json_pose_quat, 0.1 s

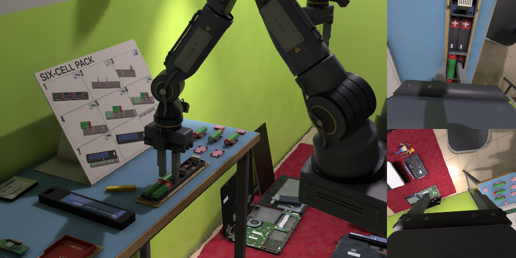R 393 -210 245, 0 0 -100, 0 100 0, 110. L 418 364 27, 0 1 -100, -96 -27 -1, 25. Base. Camera -487 1208 637, 65 -67 -37, -72 -70 0
{"right": {"position": [0.393, -0.210, 0.245], "rotation": [0.001, 0.000, -1.000, 0.000], "gripper": 0.110}, "left": {"position": [0.418, 0.364, 0.027], "rotation": [0.004, -0.796, 0.605, 0.000], "gripper": 0.025}, "base": [0.000, 0.000, 0.000]}

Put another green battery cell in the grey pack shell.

{"left": {"gripper": 0.032}}
